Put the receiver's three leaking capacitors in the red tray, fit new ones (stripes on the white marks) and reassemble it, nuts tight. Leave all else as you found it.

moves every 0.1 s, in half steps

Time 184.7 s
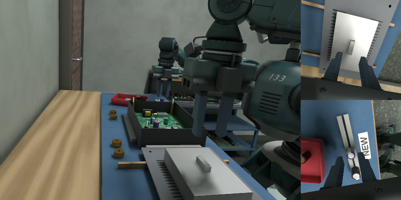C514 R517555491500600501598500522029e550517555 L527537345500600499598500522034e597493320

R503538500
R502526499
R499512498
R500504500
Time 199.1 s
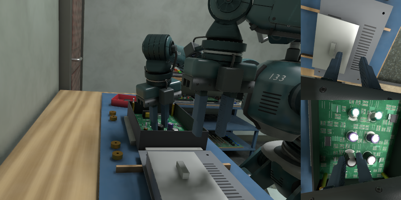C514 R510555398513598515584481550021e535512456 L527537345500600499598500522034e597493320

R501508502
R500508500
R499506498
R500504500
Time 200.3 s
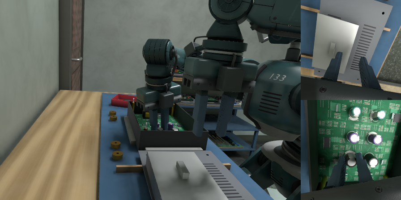C514 R510558398512598514585482550021e534513457 L527537345500600499598500522034e597493320

hold
hold
R501514502 L495500496
R501508502 L492500496
R501502502 L489500495500502500500
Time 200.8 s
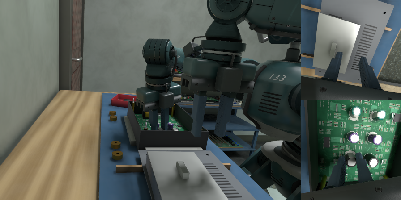C514 R510558398512598514585482550021e534513458 L526537345500600500598500522034e597493320

R501500502502500499512 L488500494
L487500492500502500500
R501496502 L484500492
R500476500 L483500490500502500500
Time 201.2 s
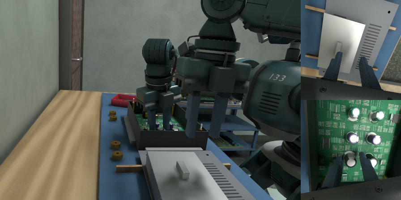C514 R510557398513598515585481550033e534513457 L523537343500600500598500520034e595493321

R498454501501506502540 L482500488
R500438500503542508540 L480504489500502500500
R498430501505580514540 L480508489
R497428507504596517540 L481516491500502500500
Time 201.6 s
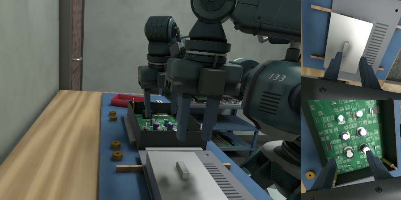C514 R510543398511599512598487512064e537506457 L519538340500600500598500519034e592493322

R498428514503600515540 L484522492
R499432526504602512540 L488526494
R497440537504602512532 L494526495500502500500
R495454552504602512500e491448570 L495524496
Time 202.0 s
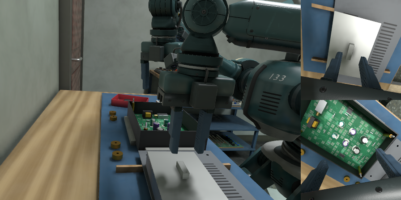C514 R509529405509599507580497440100e536498464 L517544339500600500598500517034e590495322

R496470564503602510500e491446587 L497524500
R496486571503602508500 L500522500500502500500
R496496574502602506500 L499520498
R494500575501604504500 L500518500
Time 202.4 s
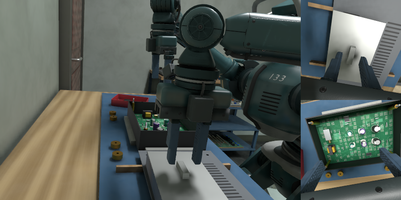C514 R509526421506600502516501401110e534489484 L516548339500600500599500516034e589497321

R496500574501604504500 L501514502
R496500574500602503500 L500512500
R497500576498604501500 L499512498
R497500576498604501500e523478581 L500510500
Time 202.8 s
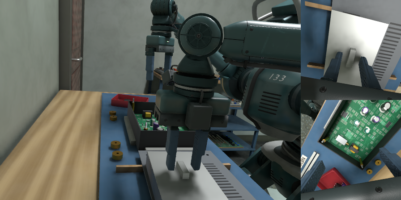C514 R508526437504600496442499418110e535485503 L516551339500600500599500516034e589498321

R496500571499602498500e529478572 L500508500
R497498561498600497500 L500506500
R497500548498596497500 L500506500500500500466
R499500526499560498500
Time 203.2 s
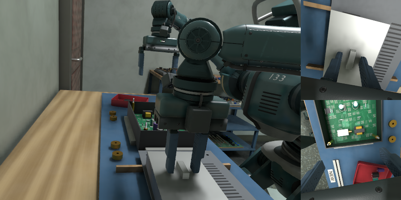C514 R507526449502600492403500476110e542481517 L516552339500600500599500517034e589499321

R499500508
R498500501
hold
R500500500500500500500
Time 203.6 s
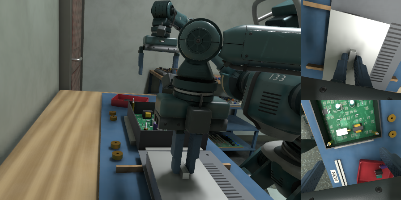C514 R507526449502600492402500479110e542481519 L516552339500600500599500517012e589499321

hold
hold
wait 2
L500494500
L500484500
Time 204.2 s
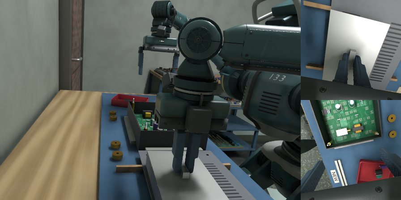C514 R507526449502600492402500479110e542481519 L516552339500600500599500517011e589499321

L500468503
L499458508
L499450533e493470517
L497450561500498500500
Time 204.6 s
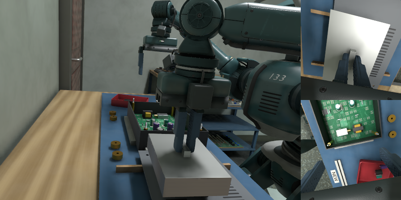C514 R507526449502600492402500479110e542481519 L516542344500600500599500517011e589495323

L495464587
L496484601500498500500
L496496606
L495498604500498500500
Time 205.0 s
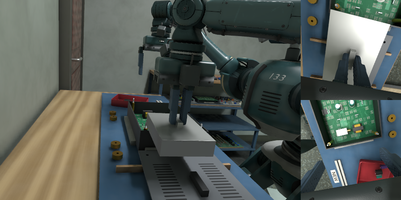C514 R507526449502600492402500479110e542480519 L515539365500600499598500519011e583489330

L496500606
L492498621506504501500e464478553
L489502633
L482514633511508502500
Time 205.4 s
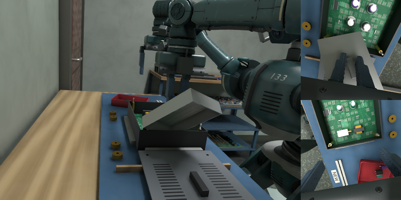C514 R508526449501600492402500479110e542480518 L515537388500600496597501522020e575484342

L483522618
L488524601507504500500
L496532571
L499526530
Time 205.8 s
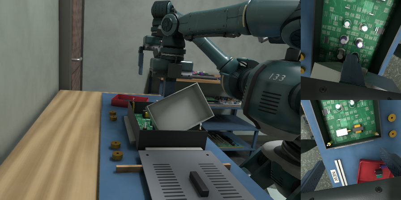C514 R507526450502600492402500479110e542481519 L513543407501600499598500521000e566484354

hold
hold
L499500498
R500500500
R503500500501496504460 L500500500
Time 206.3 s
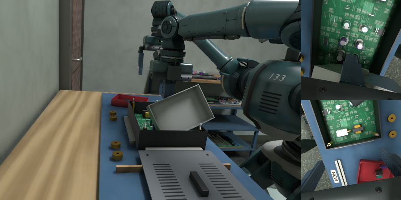C514 R507526449502600492402500479110e542481519 L513544406500600500598500521000e566485354

R510500500502484513500
R520500501502476520500
R532500500503474522500
R540500498503472522500
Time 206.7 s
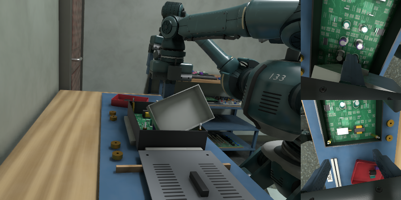C514 R511526449490599493407488465080e545479522 L513544407500600500598500521000e566484354

R549500497505472524500
R558502498503472525500
R561502496502472523500
R559500493503472522500
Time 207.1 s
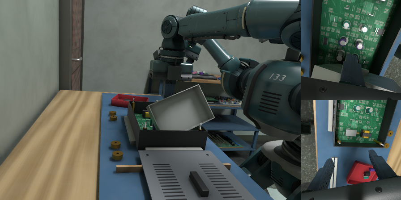C514 R523527449473596492420473446070e550476527 L513544406500600500598500521000e566484354

R560500487503472522500
R558502481503472522500
R555502473503472522500
R549502463503472522500e519470472
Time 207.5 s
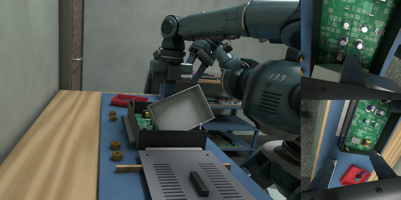C514 R535527445458590487439462430070e555472526 L513544406500600500598500521000e566484354

R544504454503472522500e517468458
R533504447503472522500e511470450
R526504440503472522500e508474443
R518502436503472522500
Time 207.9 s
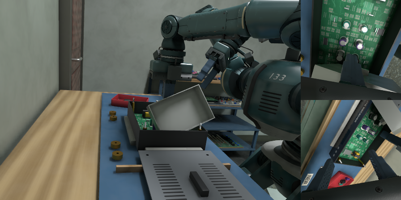C514 R543528433447582480463456418070e558465516 L513544406500600500598500521000e566484354

R509502433502472523500
R501502433502472523500
R497504433503472522500
R497502436503472522500
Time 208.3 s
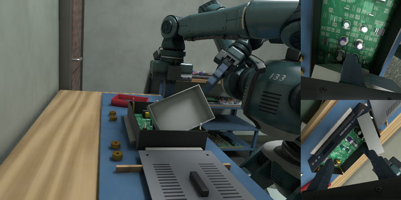C514 R544528419438573470489454412070e558462503 L513544406500600500598500521000e566484354

R497502443503472525500
R496500453502474523500e510494469
R497498468501478519500
R497498478502484513500
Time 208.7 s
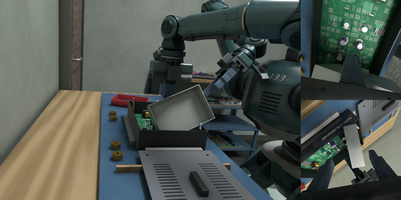C514 R543528408434563459513456411070e559462495 L513544406500600500598500521000e566485354

R500500490500492507500
R500500497
hold
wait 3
R498500501
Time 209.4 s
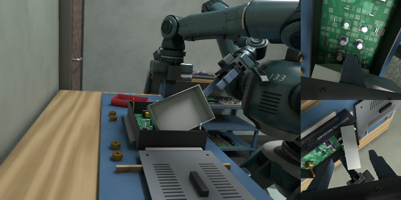C514 R543528407433561457518457412070e559462494 L513544406500600500598500521000e566485354

hold
hold
R487514489499502498486
R474526481497506500500
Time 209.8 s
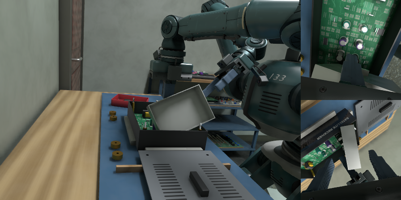C514 R542529406433561457517456412066e558462493 L513544407500600500598500521000e566485354

R467534474497508500500
R468532476497508500500
R474526481
R484518487e496506481
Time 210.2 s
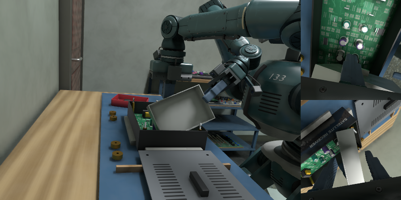C514 R535536401431560460512455412056e555465486 L513544406500600500598500521000e566485354

R493508493
R498502497
hold
R500500500500500500460
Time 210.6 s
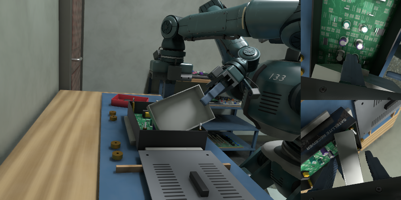C514 R534537400431560460512455412056e555466484 L513544406500600500598500521000e566485354

R500500500500500500460
R500500500500500500460
R500500500500500500460
R500500500500500500466
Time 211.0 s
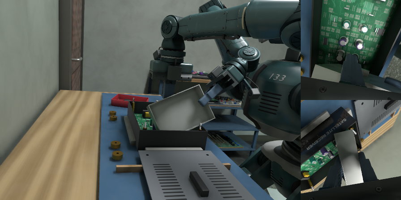C514 R534537400431560460512455412031e555466484 L513544406500600500598500521000e566485354

hold
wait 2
L498488501
L498474501
L498458504
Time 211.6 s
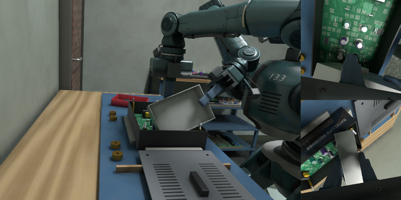C514 R534537400431560460512455412031e555466484 L513541407500600500598500521000e567484354

L496444505
L491434501
L489428498
R500496500 L487428492
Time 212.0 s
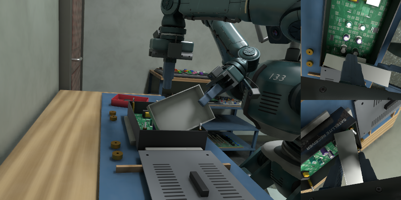C514 R534537400431560460512455412031e555466484 L511527407500600500598500521000e568480358

R500490500 L486430488
R500480500 L488436486
R500474500 L489446488
R500466500 L490458493
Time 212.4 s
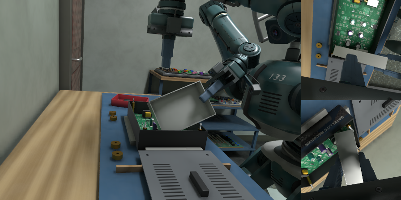C514 R534534400431560460512455412031e555465486 L509513404500600500598500521000e568477362

R500462500 L494470495500500500536
R500464500500500503500 L498484497503506500500
R499468498 L499494496506510501500
R497478500505496504500 L499498496506512501500
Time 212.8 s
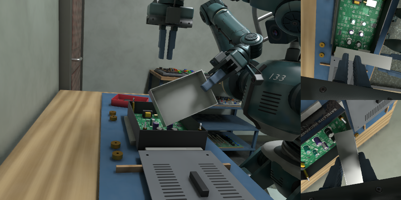C514 R535526400431560460513455412031e557463489 L508509403500600502599500517015e568477363

R498490501511492509500e513492501 L499500496506514501500
R500496503519486516500e515490494 L500500497507514500500
R501498502526484519500 L503500493507514500500
R500498503526482519500 L501500492507514500500
